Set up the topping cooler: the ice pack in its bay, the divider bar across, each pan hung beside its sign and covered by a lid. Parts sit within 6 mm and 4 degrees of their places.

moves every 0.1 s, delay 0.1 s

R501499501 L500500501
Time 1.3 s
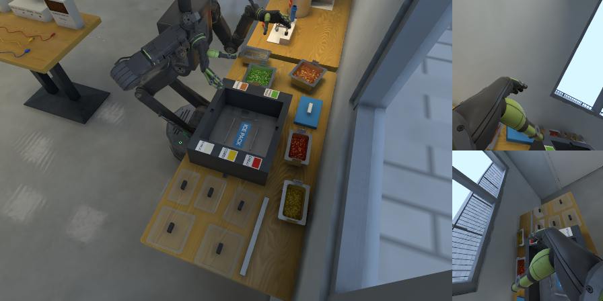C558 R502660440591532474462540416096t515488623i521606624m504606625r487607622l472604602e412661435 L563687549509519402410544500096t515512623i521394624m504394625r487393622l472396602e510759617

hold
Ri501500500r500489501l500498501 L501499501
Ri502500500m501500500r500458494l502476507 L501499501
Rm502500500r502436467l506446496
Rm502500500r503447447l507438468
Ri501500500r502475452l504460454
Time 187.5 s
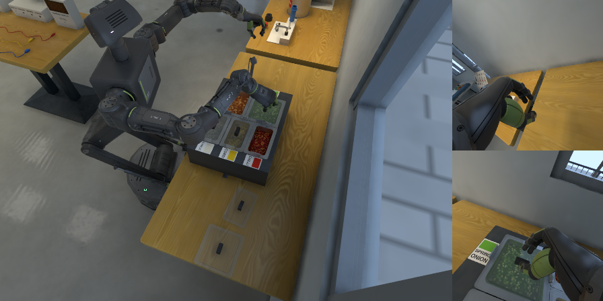C558 R548718458515591538593500463024t515527624i524567625m506567625r490540566l478540559e470683389 L542702556528596495409525468024t515473624i524433625m506433625r490459566l479461560e446684593

Rl500499501
R498493495t500496500i500503500m500503500
R496483488500501500500
R492482474
R487493458500501500500
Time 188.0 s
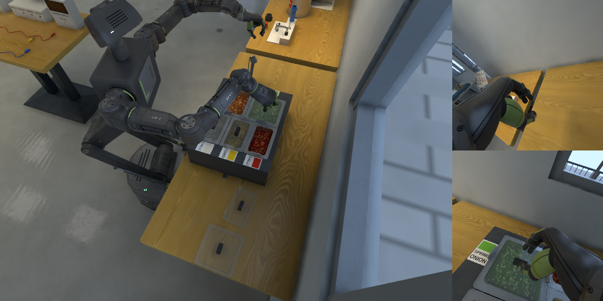C558 R547715456515591537593500462029t515525624i524569625m506569625r490540566l478539560e469682387 L542702556527596495408525468024t515473624i524433625m506433625r490459566l479461560e446684593

R484503447500501500500
R483507445e476504458
R483507446500501501500t500500501
R483506446
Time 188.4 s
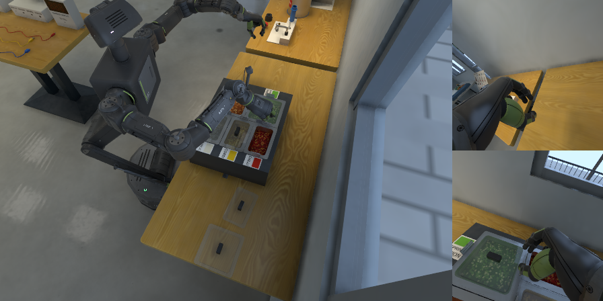C558 R542715436516591537592500461031t515524624i524570625m506570625r490540566l478539560e461683370 L542701556528596495408525468024t515473624i524433625m506433625r490459566l479461560e446684593

R483507446499501501500
R483507446e466504467
R483507446500501500500e465502470
R483506445500501500500
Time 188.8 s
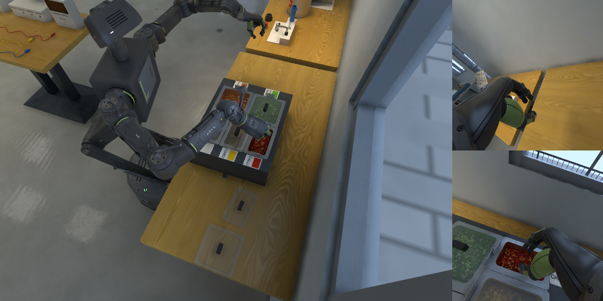C558 R535718413516592536591500460031t515524625i524570625m506570625r490540566l478539560e447685355 L542702556528596495409525468024t515473624i524433625m506433625r490459566l479461560e446684593

R483507446500501501500
R483507446500501501500
R483506446499501501500
R483507446
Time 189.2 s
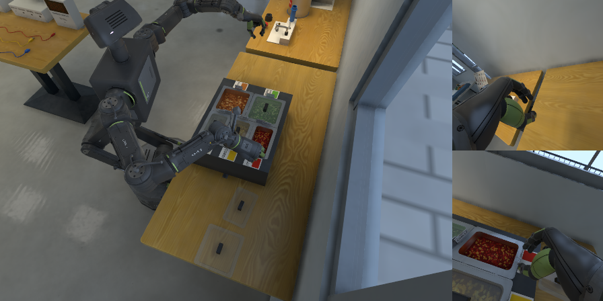C558 R528721390516592536591500458031t515524625i524570625m506570625r490540566l478539560e431687344 L542701556528596495409525468024t515473624i524433625m506433625r490459566l479461560e446684593

R483507447500501500500e468500487
R483507446500502500500
R484511448
R484519452
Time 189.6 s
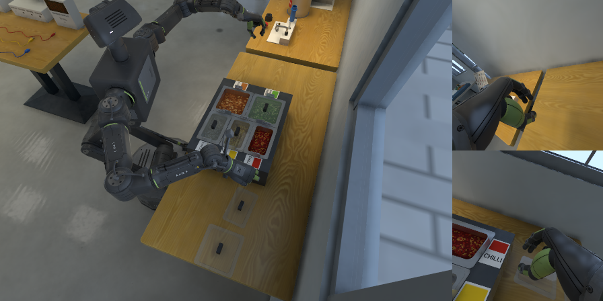C558 R521725366517592535590500456031t515524625i524570625m506570625r490540566l478539560e417688338 L542701556528596495409525468024t515473624i524433625m506433625r490459566l479461560e446684593

R487530462
R492543477
R496548491
R498544498
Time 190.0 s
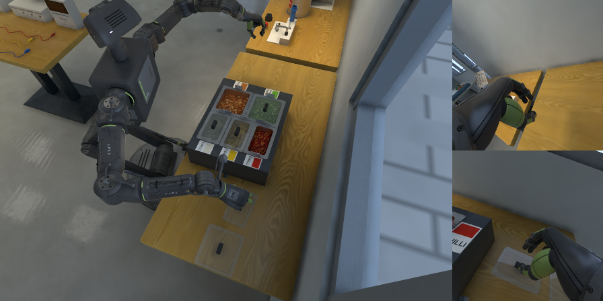C558 R516738350517592535590500456031t515524625i524570625m506570625r490540566l478539560e410691337 L542701556528596495409525468024t515473624i524433625m506433625r490459566l479461560e446684593

R498531501
R499515501
R499504501
hold
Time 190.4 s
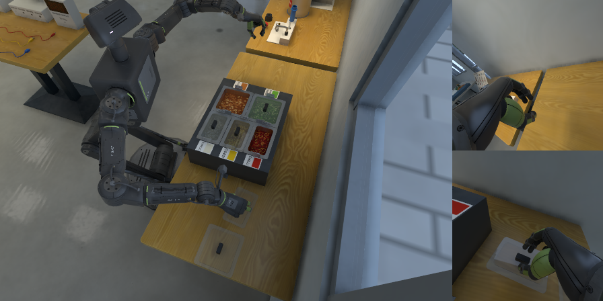C558 R516752349517592535590500456031t515524625i524570625m506570625r490540566l478539560e411694337 L542701556527596495408525468024t515473624i524433625m506433625r490459566l479461560e446684593

hold
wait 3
R500498501
hold
hold
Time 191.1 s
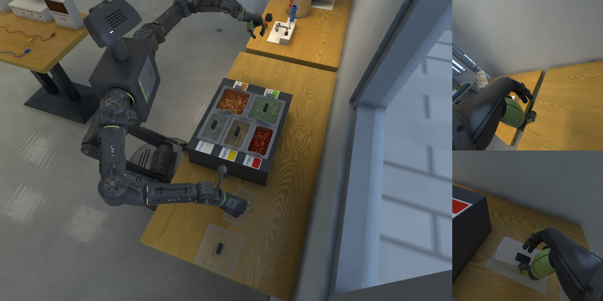C558 R516752349517592534590500455031t515524625i524570625m506570625r490540566l478539560e411694337 L542701556528596495409525468024t515473624i524433625m506433625r490459566l479461560e446684593

hold
R503506500500501500500
R506513499500501499500e508502502
R504515499e507502502
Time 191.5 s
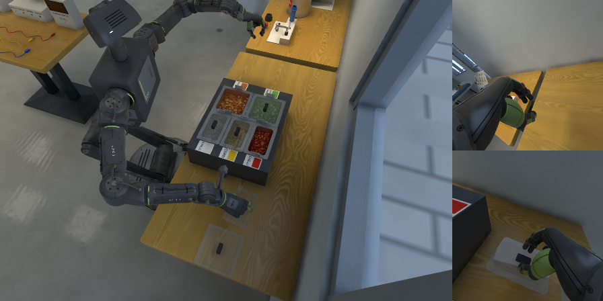C558 R517754349517592534589500455031t515524625i524570625m506570625r490540566l478539560e412695337 L542701556528596495409525468024t515473624i524433625m506433625r490459566l479461560e446684593

R500512500
R498508500
R499503500
hold
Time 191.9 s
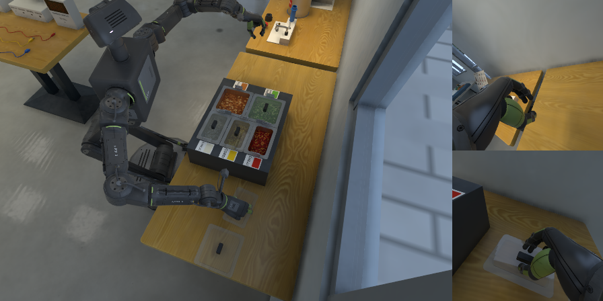C558 R518759349518592534589499455031t515524625i524570625m506570625r490540566l478539560e413696338 L542701556528596495409525468024t515473624i524433625m506433625r490459566l479461560e446684593

hold
hold
R499500500t500513500i500488500m500489500
hold
Rt500506500i500491500m500492500
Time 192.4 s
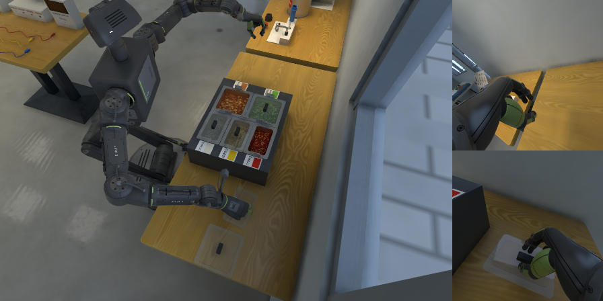C558 R518759349518592534589499455021t515529625i524565626m506565625r490540566l478539560e414696338 L542701556528596495409525468024t515473624i524433625m506433625r490459566l479461560e446684593

Rt500504498i499500499m500500499l501500499
Rt501510496i499498498m500499498r500500497l501500498
Rt502517493i498496497m499496497l501500497
R499497500t502514495i499494498r500500497
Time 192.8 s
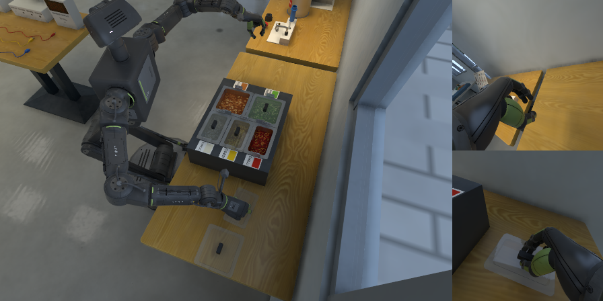C558 R518760349518592534589499455013t515534624i524561625m507562624r490540565l479539558e414696338 L542701556528596495409525468024t515473624i524433625m506433625r490459566l479461560e446684593

R499488501t501513496i499492498m499493498r500500497l501500497
R500478500i499491497r500500497
R500472500i499491497l501501498
R500472501m500493497r500500497l500500498
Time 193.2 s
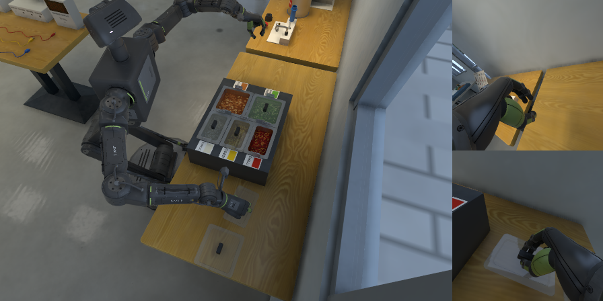C558 R518754349518592534589499455011t515535624i523561625m506561625r490540561l479539555e413695338 L542701556528596495409525468024t515473624i524433625m506433625r490459566l479461560e446684593

R500480501501500500500
R499489500t502514495i499493498r500501497l500500498
hold
hold
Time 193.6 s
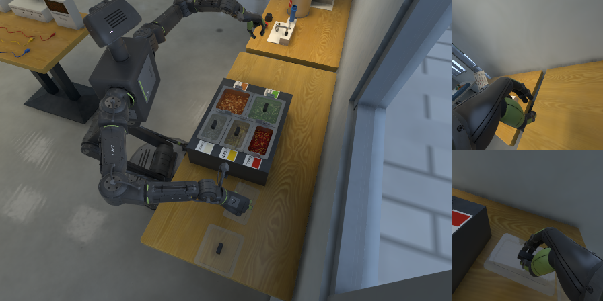C558 R518747349518592535589500455011t515534624i524561625m506561624r490540558l479539553e412693337 L542701556528596495409525468024t515473624i524433625m506433625r490459566l479461560e446684593

Rr500501499l500501499
hold
R500496500
R500484500r499501499l500501499
R500470501
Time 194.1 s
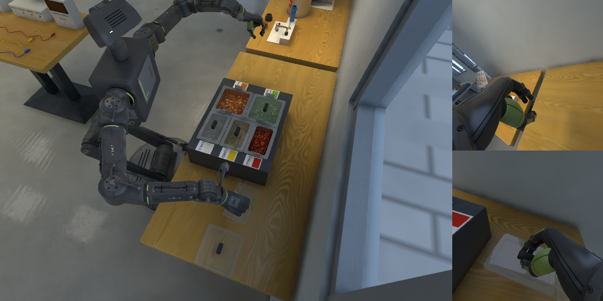C558 R518746349518592535589500455011t515535624i524561625m506561624r490541557l479540552e412693337 L542701556528596495409525468024t515473624i524433625m506433625r490459566l479461560e446684593

R500457501
R501450504
R504451514
R509457526499499500500e515489503 Le499500500
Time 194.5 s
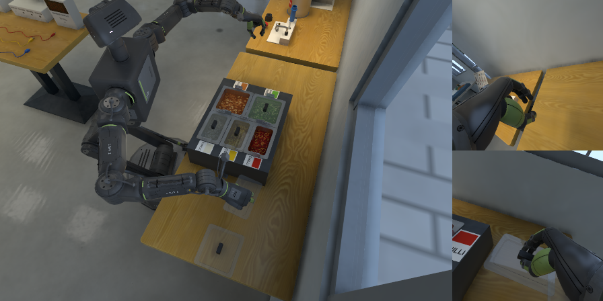C558 R518728350518592535589500455011t515535624i524561625m506561624r490542556l478541551e411690337 L542701556528596495409525468024t515473624i524433625m506433625r490459566l479461560e446684593

R513471538e521489506
R515483547499498500500
R516490551499498500500
R517492551499498500500
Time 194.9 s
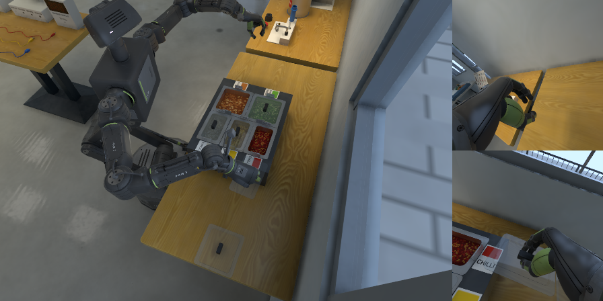C558 R524717367517592534590499457011t515535624i524561625m506561624r490542556l478541551e419686339 L542702556527596495408525468024t515473624i524433625m506433625r490459566l479461560e446684593

R517492551499498500500
R516493550499498500500
R516493551499498500500
R516493551499498500500e535492523
